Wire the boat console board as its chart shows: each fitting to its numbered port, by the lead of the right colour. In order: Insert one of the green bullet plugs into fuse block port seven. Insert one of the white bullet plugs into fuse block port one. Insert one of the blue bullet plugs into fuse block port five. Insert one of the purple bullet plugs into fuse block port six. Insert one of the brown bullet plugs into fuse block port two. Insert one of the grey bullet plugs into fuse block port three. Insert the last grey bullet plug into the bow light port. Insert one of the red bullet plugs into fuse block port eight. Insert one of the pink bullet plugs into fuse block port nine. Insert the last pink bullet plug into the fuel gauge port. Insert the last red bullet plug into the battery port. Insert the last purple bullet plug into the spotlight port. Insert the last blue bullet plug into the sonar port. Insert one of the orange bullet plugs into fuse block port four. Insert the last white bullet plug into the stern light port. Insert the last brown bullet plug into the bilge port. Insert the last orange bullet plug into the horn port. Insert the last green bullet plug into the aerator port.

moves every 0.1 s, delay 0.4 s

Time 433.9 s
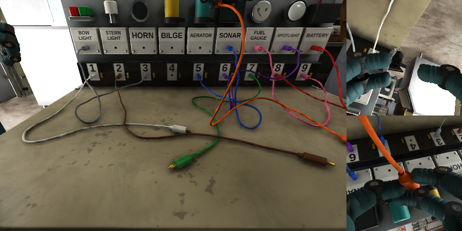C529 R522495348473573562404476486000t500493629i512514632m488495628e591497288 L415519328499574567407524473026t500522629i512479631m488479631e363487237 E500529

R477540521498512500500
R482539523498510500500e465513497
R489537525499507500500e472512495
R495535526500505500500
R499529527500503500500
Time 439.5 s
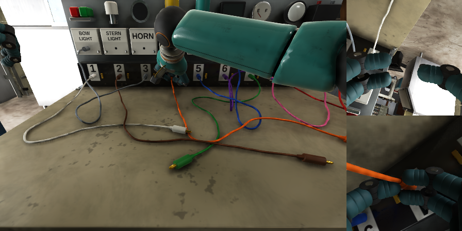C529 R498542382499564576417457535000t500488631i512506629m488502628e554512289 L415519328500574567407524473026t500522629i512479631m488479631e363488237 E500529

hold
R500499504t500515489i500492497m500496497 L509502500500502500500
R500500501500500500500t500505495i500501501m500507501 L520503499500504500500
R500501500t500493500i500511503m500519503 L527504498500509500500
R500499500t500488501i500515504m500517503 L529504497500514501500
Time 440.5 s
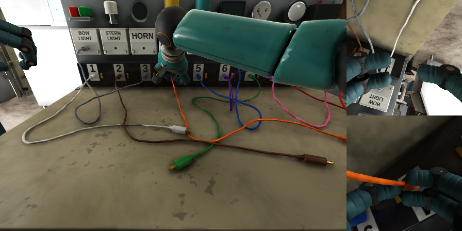C529 R499542383499565576417457535007t500486629i512512629m488508627e554512288 L426521327507574567404523485026t500522629i512479631m488479631e364490241 E500529

R510450486498498498500t500501500m500498500 L525503498500519501500
R516453483497498498500i500499500 L525503498500518500500
R523459478497498498500 L526503498501518500500
R531476472498498497500 L526503497501518500500
R538492468498498497500 L525503498500518500500
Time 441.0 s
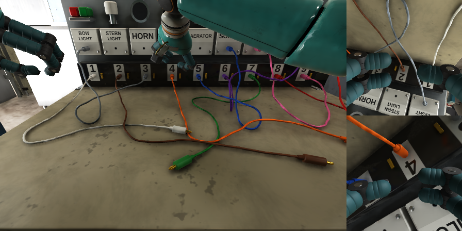C529 R500528376499564576417457535027t500478629i512522631m488522631e560509290 L439522325527574561404522516026t500522629i512479631m488479631e366491244 E500529

R543503467497498497500 L526503498500519500500
R546507469497498497500 L526503498501519501500
R548509472498498497500 L526503497501518501500
R549509475498498498500 L526503498500518500500
R549509476498498498500 L526503498500518500500
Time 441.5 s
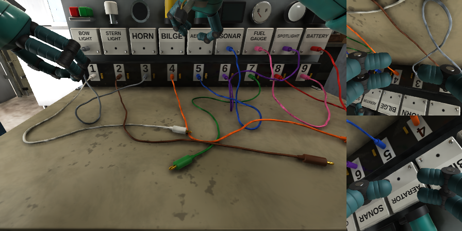C529 R515509362498568574413462533025t500479629i512521631m488521631e573506290 L455524323547574548416521550026t500522629i512479631m488479631e369494250 E500529

R549509477498498497500 L526503498501518500500
R550509477497498497500 L526503498501518500500
R550508477497498497500 L526503498501518500500
R549508477498499497500 L526503498501518500500
R549508477498499498500 L527504498500518500500
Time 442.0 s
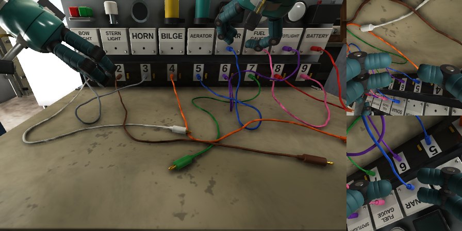C529 R540513347498570571410467530025t500479629i512521631m488521631e597511277 L469526321560574530438520576026t500522629i512479631m488479631e376498260 E500529

R548508478498498498500 L527505498500518501500
R547508479499498498500 L526506498501518501500
R540507481 L525507498501518500500
R531505485500500499500 L525510498501518500500
R518503492 L523518498501517500500
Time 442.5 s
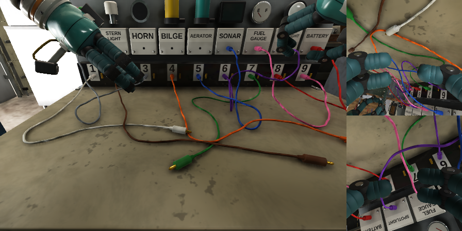C529 R567517334500573568408473528025t500479629i512521631m488521631e620510256 L484528320567574509467518593026t500522629i512479631m488479631e387502271 E500529

L519526498501514500500
L511528499500508500500
L504524500
L501514500
L500504500
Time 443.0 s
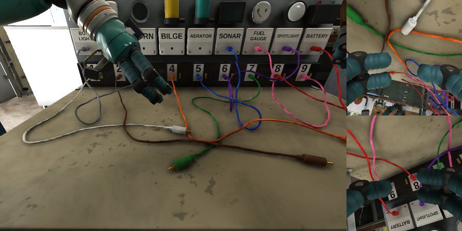C529 R585521325500574567407476527025t500479629i512521631m488521631e631506235 L497533318566574487500517599026t500522629i512479631m488479631e401505281 E500529

hold
hold
hold
hold
hold
L501499500
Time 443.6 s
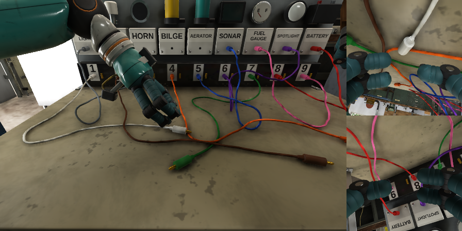C529 R585521325500574567407476527025t500479629i512521631m488521631e631506235 L500543318565574482507517598026t500522629i512479631m488479631e406510280 E500529

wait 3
L505510499500501500500
L509519498501502500500
L508521498
L504516499
L502510499
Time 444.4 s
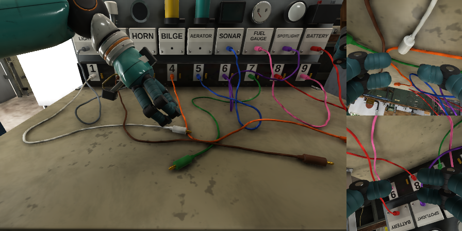C529 R585521325500574567407476527025t500479629i512521631m488521631e631506235 L501543318565574483507517598026t500522629i512479631m488479631e406509281 E500529

hold
hold
Lt500497500i500504501m500504500
Lt500496500m500505500
Lm500505500
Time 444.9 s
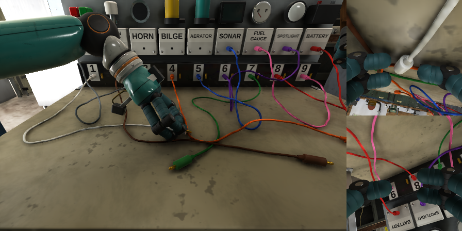C529 R585521325500574567407476527025t500479629i512521631m488521631e631506235 L504551317565574482509516598026t500522629i512479630m488479631e409513280 E500529

Lt500497500i500504501m500505500
Lt500497500i500504501m500505500
Lt500497500i500505501m500505500
Lt500497500m500505500
Lt500497500m500505500
L499503502t500497500i500505500m500501500
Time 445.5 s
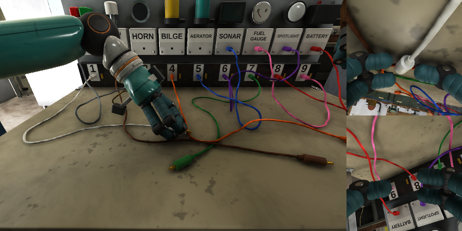C529 R585521325500574567407476527025t500479629i512521631m488521631e631506235 L504550317565574482509516598019t500518629i512481630m488484631e409513280 E500529

Lt500496500m500499500
Lt500501500i500505500
hold
hold
Li500505501
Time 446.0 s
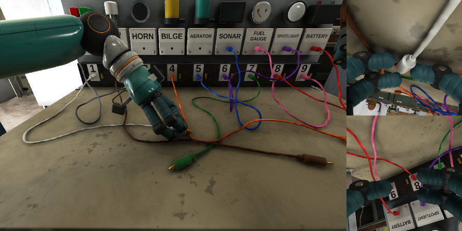C529 R585521325500574567407476527025t500479629i512521631m488521631e631506235 L504550317565574482509516598011t500515630i512483630m488490631e409513280 E500529

Lt500496498i500502500m500503499
Lt500489494i500507497m500508496
Lt500483489i500512493m500513492
Lt500485490i500514493m500513493
Lt500485490i500516492
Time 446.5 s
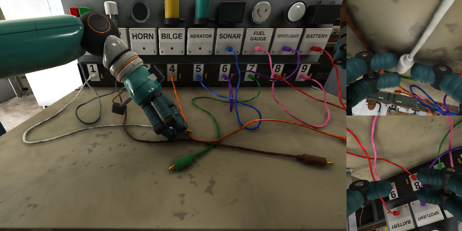C529 R585521325500574567407476527025t500479629i512521631m488521631e631506235 L504550317565574482509516598011t500515630i512486630m488489631e409513280 E500529

Lt500486491i500518492m500505498
Li500518491m500505498
Lt500485490i500519491
L499503499m500506497
L499502499
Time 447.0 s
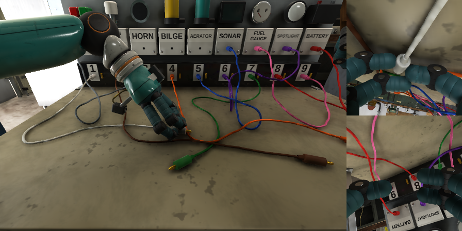C529 R585521325500574567407476527025t500479629i512521631m488521631e631506235 L504550317565574482509516598000t500510628i512485630m488500625e409513280 E500529

hold
Lt500484489i500520490m500506496
L499501499
L499499499
L500495500
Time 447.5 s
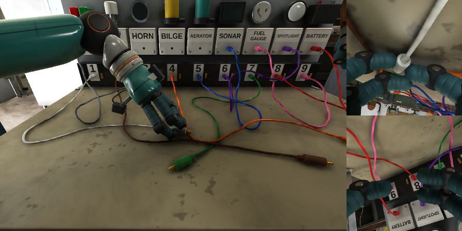C529 R585521325500574567407476527025t500479629i512521631m488521631e631506235 L504550317565574482509516598000t500509629i512485631m488501626e409513280 E500529

L500486500t500485489
L500479500t500489493i500518491m500503498
L500476500t500492495i500515493m500500499
L500477500t500493496i500514493m500499500
L500486500
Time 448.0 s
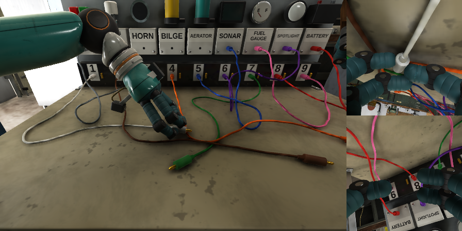C529 R585521325500574567407476527025t500479629i512521631m488521631e631506235 L504548317564574482509516598000t500509629i512484632m488501627e409513280 E500529

L500496500
R500500500
hold
L500498501
L497488503
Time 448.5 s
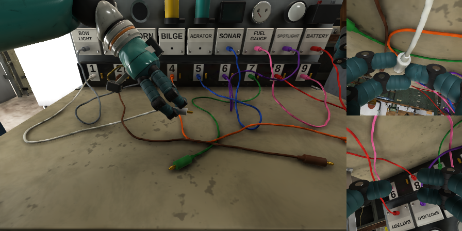C529 R585521325500574567407476527025t500479629i512521631m488521631e631506235 L504539317564574482509516598000t500509630i512485632m488500628e408508282 E500529

L494477505500498500500
L487474510499492500500
L480476515499487500500e481486498
L478480517499483500500e479487495
L481485515499482500500e481490493
L482487514499482500500
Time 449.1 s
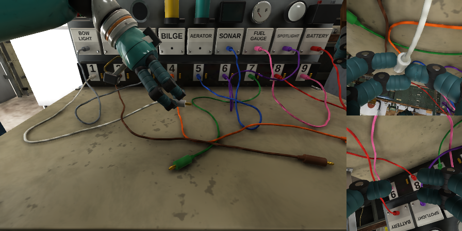C529 R585520325500574567407476527025t500479629i512521631m488521631e631506235 L503535318565574483508516598000t500509630i512485632m488500628e407506283 E500529

L482488515499481500500
L482489515499481500500
L482489514499481500500
L481488514499481500500
L482489515499482500500
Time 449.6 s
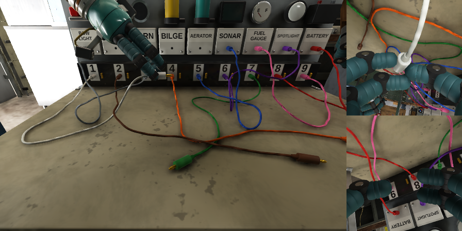C529 R585520325500574567407476527025t500479629i512521631m488521631e631506235 L492523327567574502478518596000t500509630i512485632m488500628e397500281 E500529

L482490515499482500500
L482489515499482500500
L481490515499481501500
L482491515499481501500
L482492516499482500500
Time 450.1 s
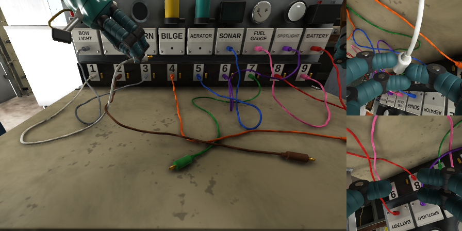C529 R585520325500574567407476527025t500479629i512521631m488521631e631506235 L482517335562575523446520582000t500509630i512485632m488500628e390496277 E500529

L481493516500482500500
L480494516500481500500
L481495516499481499500
L481496517499481499500
L481497517499481500500
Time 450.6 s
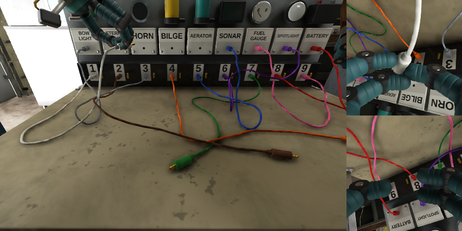C529 R585520325500574567407476527025t500479629i512521631m488521631e631506235 L472512344551575542421521558000t500509630i512486632m488500628e387491276 E500529

L481499516499481500500
L481502516500482500500
L483507517500482500500
L486510518499481500500
L491512521499481500500
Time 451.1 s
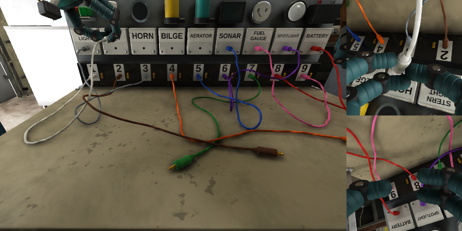C529 R585520325500574567407476527025t500479629i512521631m488521631e631506235 L461509354534576556406522526000t500510630i512486632m488500628e386489276 E500529

L495511525500482500500
L498512532500486500500t500491494i500514492m500502499
L499512535500491500500t500489493i500515491m500503498
L500510530t500491494i500514492m500502499
L500507522501499500500t500489493i500515491m500503498
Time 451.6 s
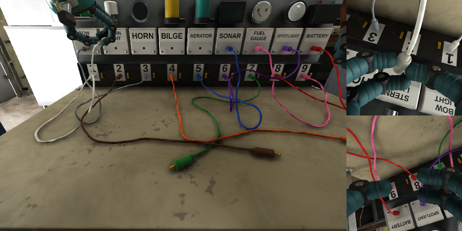C529 R585520325500574567407476527025t500479629i512521631m488521631e631506235 L452513364513576563403523492000t500510630i512486632m488500628e391491280 E500529

L500503512t500488491i500517490m500504497
L500501504t500488492
Lt500492495i500514493m500501500
hold
Li500513493
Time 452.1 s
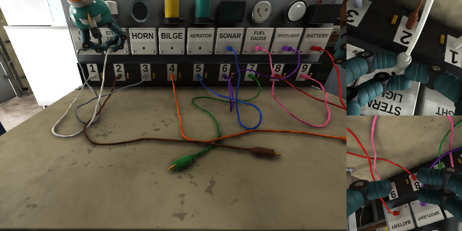C529 R585520325500574567407476527025t500479629i512521631m488521631e631506235 L451519379504577564405523478000t500509630i512485632m488500628e402492287 E500529

L500500501497500500500
L500498505493501500500
L501497507493501500500
L501498506496501500500
L500500505
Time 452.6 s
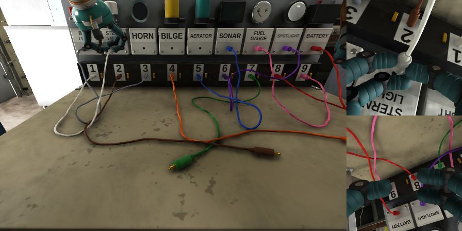C529 R585520325500574567407476527025t500479629i512521631m488521631e631506235 L451519381504576565405524478000t500510631i512486632m488500628e403492287 E500529

L500500505
L500500505
L500499506t500491493i500514492m500501498
L500499505t500489492i500515491m500503497
Lt500487491i500516491m500504497
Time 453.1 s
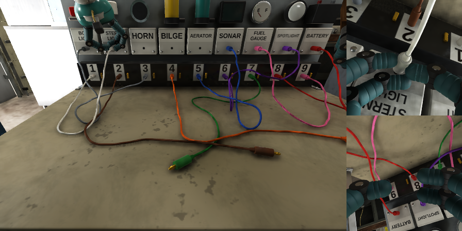C529 R585520325500574567407476527025t500479629i512521631m488521631e631506235 L451518383505581558405522477000t500510631i512486632m488500628e407489290 E500529

Lt500486489i500517490m500505496
Lt500484488i500518489m500506496
L500499502t500483487i500520488m500507495
L500499503
L500499504t500482487m500507495
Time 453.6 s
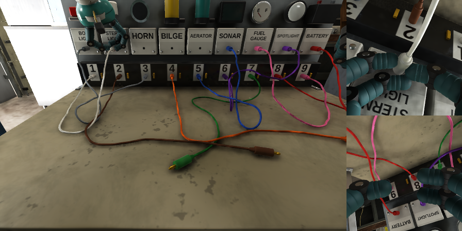C529 R585520325500574567407476527025t500479629i512521631m488521631e631506235 L451519385505582558405521477000t500510630i512486631m488501627e408488291 E500529

Lt500490494i500511495m500504498
L500499502t500500499i500501500m500499500
L500500500t500502500i500499500m500498500
Lt500503500i500497500m500497500
L500501498502497498500t500504500i500495500m500496500
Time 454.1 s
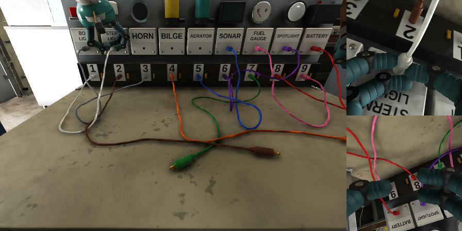C529 R585520325500574567407476527025t500479629i512521631m488521631e631506235 L451519385505582558405521477000t500509630i512486631m488501627e409488291 E500529

L500501495507493496500t500506500i500494500m500489501
L500502493510491494500t500504499i500497499m500488502
R500500500 L500503492511490493500i500502499m500489502
L500503492511490493500t500493499i500506499m500502502
L501503493511490493500t500493500m500503502
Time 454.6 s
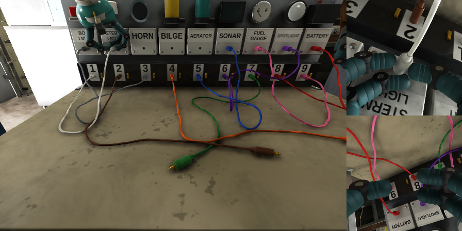C529 R585520325500574567407476527025t500479629i512521631m488521631e631506235 L451519384504580560406524475006t500513630i512483632m488498628e408489290 E500529

L501502495508492494500i500505500
Lt500496500i500505500m500505500
Lt500497500i500505500
Lt500497500i500505500
L500500501t500499500i500505500
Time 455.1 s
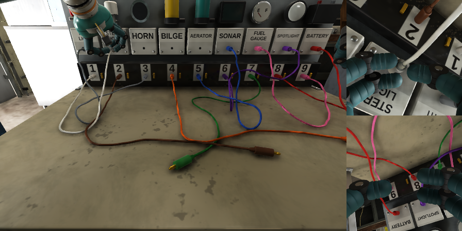C529 R585520325500574567407476527025t500479629i512521631m488521631e631506235 L451519381501566575416541465005t500511630i512486630m488491630e402498284 E500529

L500500503t500500499i500500499
L500499506t500497497i500503498m500503499
L500499509t500496497i500503498
L500498511501500500500t500494497
L500498512i500503499m500502500
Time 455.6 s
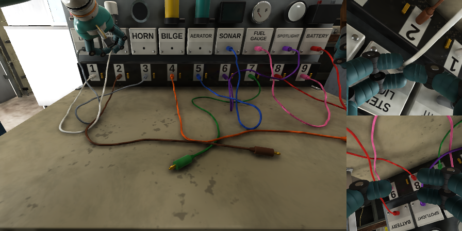C529 R585520325500574567407476527025t500479629i512521631m488521631e631506235 L451519381501565576417543464000t500508630i512491631m488495630e401500283 E500529

L499499511t500492496m500501500
L499500509
Lt500491495i500503500m500502500
hold
hold
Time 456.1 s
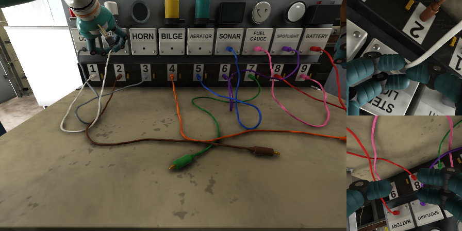C529 R585520326500574567407476527025t500479629i512521631m488521631e631506235 L452519383501565576417543464000t500510630i512493628m488499628e403499285 E500529

L499500504t500492495m500500499
L499500500t500500497i500496501m500492501
L500501500499500500500t500508499i500489502m500484502
L500499499t500512500i500487502m500483502
L501492494t500512502i500487503m500483503
L501483488t500506500i500493501
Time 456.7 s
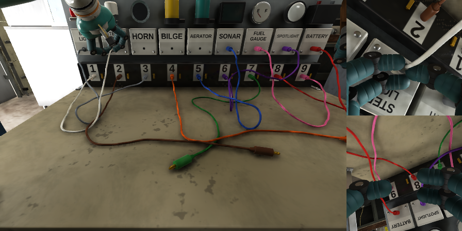C529 R585520326500574567407476527025t500479629i512521631m488521631e631506235 L452519383501564576417543464000t500510630i512493628m488499628e403499285 E500529

L505474480500502500500t500502500i500498501m500496501
L512472474500505500500e488487498
L520480472499511501500m500501500e489490498
L526491473498516502500
L527499474498519503500
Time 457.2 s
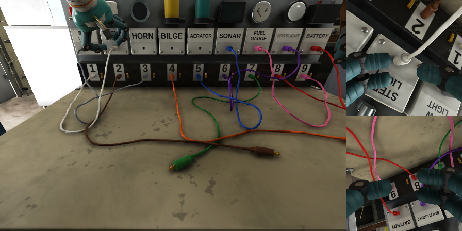C529 R585520325500574567407476527025t500479629i512521631m488521631e631506235 L452515380501565576417543464025t500522630i512479631m488479631e402498284 E500529

L526502476499519502500
L526505477499519502500
L526505477499519502500
L526505477500519503500
L525505477500519503500
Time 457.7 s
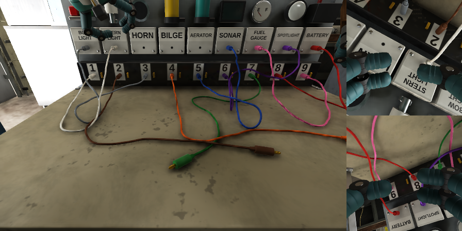C529 R585520326500574567407476527025t500479629i512521631m488521631e631505235 L463507366516566573410540483026t500522630i512479631m488479631e397494283 E500529

L525505478500519502500
L525506478500519502500
L526507478500519502500
L526507478500519502500
L526507478500519502500
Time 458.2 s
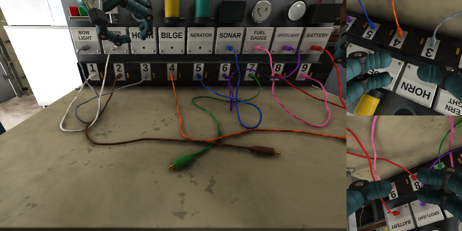C529 R585520326500574567407476527025t500479629i512521631m488521631e631505235 L478509353537568563408535516026t500522630i512479631m488479631e395495281 E500529

L525509478501519503500
L525510478501518503500
L525511478501519502500
L525512479501519502500
L524513479502519502500
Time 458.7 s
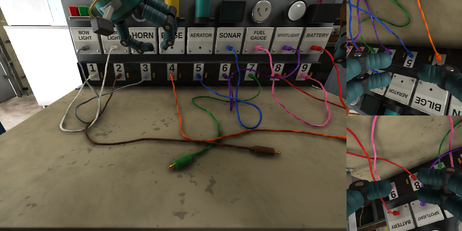C529 R585520326500574567407476527025t500479629i512521631m488521631e631505235 L494514339555570545419531550026t500522630i512479631m488479631e397496282 E500529

L525513479502519502500
L525512480502518502500
L525512479502518501500
L525513478502519501500
L525513479502519501500
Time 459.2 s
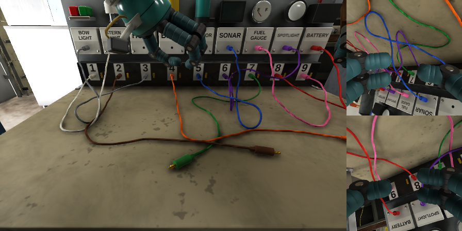C529 R585520326500574567407476527025t500479629i512521631m488521631e631505235 L507520327564572526441525576026t500522630i512479631m488479631e402498285 E500529

L525513479502519501500
L525514479502518501500
L526515479502518501500
L527519477502516501500
L526523478502512501500
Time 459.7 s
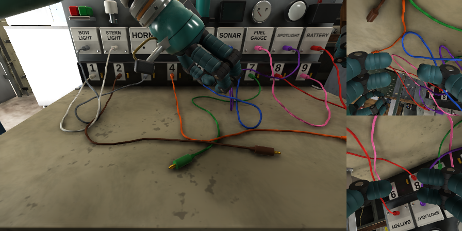C529 R585520326500574567407476527025t500479629i512521631m488521631e631505235 L521527315568573506470521593026t500522630i512479631m488479631e411501288 E500529

L517524485501506500500
L508522492500502500500
L502514497
hold
hold
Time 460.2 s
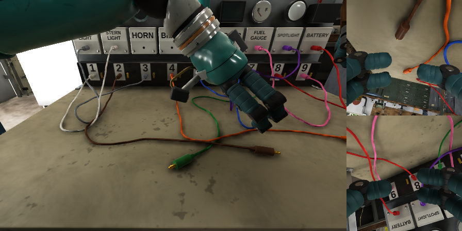C529 R585520326500574567407476527025t500479629i512521631m488521631e631505235 L535537303566574489497517599026t500522630i512479631m488479631e424505290 E500529

hold
L505509500501501500500
L510519499501502500500
L509521498
L505517499
L502510499
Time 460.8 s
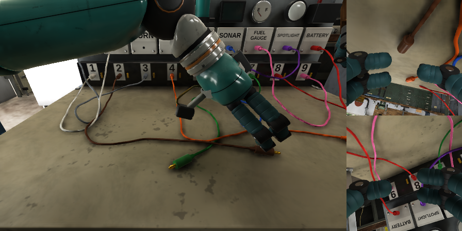C529 R585520326500574567407476527025t500479629i512521631m488521631e631505235 L536542302566574489498517599026t500522630i512479631m488479631e426509289 E500529

hold
hold
Lt500496500i500504501m500504500
Lt500495500m500505500
Lm500505500
